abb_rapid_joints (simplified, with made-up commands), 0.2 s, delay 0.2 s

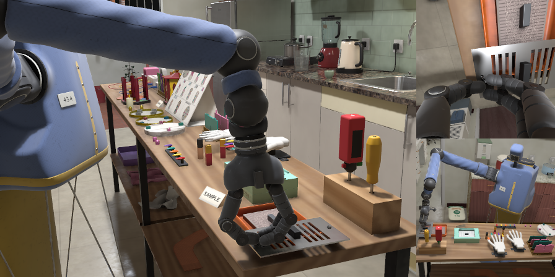R joints 122 50 -130 96 -72 12 108, 815 -473 884, 10 -5 -99, 92 40 7, 0, tips 0 -12 158, 15 9 160, -15 6 159. Torso joints 553. Base. Camera 950 -1260 1300, -27 93 -25, 96 27 -4
MoveAbsJ [122.0,50.3,-129.6,95.7,-71.8,11.9,108.3], v10, fine, tool0;
g_MoveTo 0.0;
Set_thumb [0.0,-11.8,158.3];
Set_index [15.2,9.4,160.3];
Set_middle [-15.2,5.6,158.7];
Set_torso [552.7];
Set_base [0.0,0.0,0.0];

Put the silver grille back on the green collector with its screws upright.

MoveAbsJ [123.7,52.6,-130.0,103.0,-69.3,0.5,113.1], v150, fine, tool0;
Set_thumb [0.0,-9.1,156.6];
Set_index [15.2,7.0,159.0];
Set_middle [-15.2,6.1,159.1];
Set_base [0.0,0.1,0.0];
